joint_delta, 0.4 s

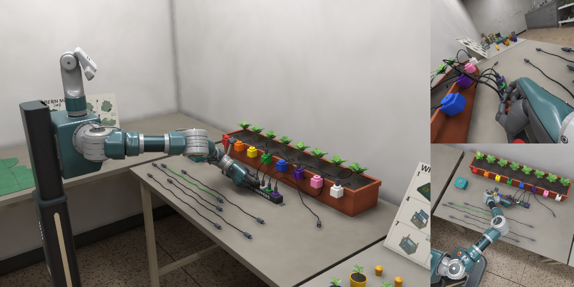R joints 86 25 -119 71 -139 98 21, 689 -287 44, 76 -42 -49, -50 -87 -3, 0, tips 19 40 103, 18 61 108, 6 45 62, -10 44 55, -22 42 51. Torso joints 626. Base. Camera -356 -1552 836, 51 78 -35, 83 -56 -4

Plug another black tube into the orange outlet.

R501501501506500503504500t500499500i500501500m500500500r499500500l500500500 B500500500
